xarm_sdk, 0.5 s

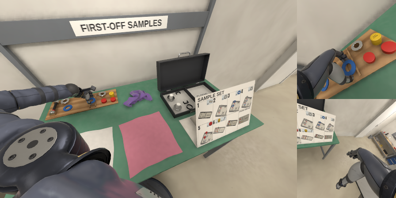R 387 -471 1225, 0 0 -100, 100 0 0, 96, tips 15 -12 123, 21 106 124, 4 106 125, -13 107 122, -28 104 102. L 338 687 907, 1 1 -100, -67 -74 -2, 53, tips 15 -13 124, 24 -81 125, 6 -81 125, -9 -40 58, -21 -40 53. Base. Head 32 46. Camera 119 43 1461, 59 36 -72, 52 -85 0
right.set_servo_cartesian([386.7, -471.4, 1225.2, -180.0, 0.0, 90.0])
right.set_gripper_position(850)
right.move_thumb(14.9, -12.0, 123.1)
right.move_index(21.1, 105.6, 124.2)
right.move_middle(3.9, 106.3, 125.3)
right.move_ring(-12.6, 106.7, 121.6)
right.move_little(-28.2, 104.3, 102.2)
left.set_servo_cartesian([338.2, 687.1, 907.1, -178.9, 0.0, -42.0])
left.set_gripper_position(466)
left.move_thumb(15.2, -13.1, 124.3)
left.move_index(23.6, -81.0, 125.2)
left.move_middle(6.1, -80.5, 125.2)
left.move_ring(-9.4, -40.5, 58.0)
left.move_little(-21.1, -40.2, 52.8)
base.move(0.0, 0.0, 0.0)
head.move(31.6, 45.9)

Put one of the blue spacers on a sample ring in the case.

right.set_servo_cartesian([386.4, -471.8, 1224.9, -180.0, 0.0, 90.0])
left.set_servo_cartesian([392.5, 615.1, 954.0, -178.8, -0.1, -50.2])
left.set_gripper_position(337)
left.move_thumb(15.5, -27.9, 122.4)
left.move_index(22.7, -73.5, 124.5)
left.move_middle(6.1, -73.5, 124.2)
left.move_ring(-10.4, -41.7, 56.5)
left.move_little(-20.9, -40.8, 51.8)
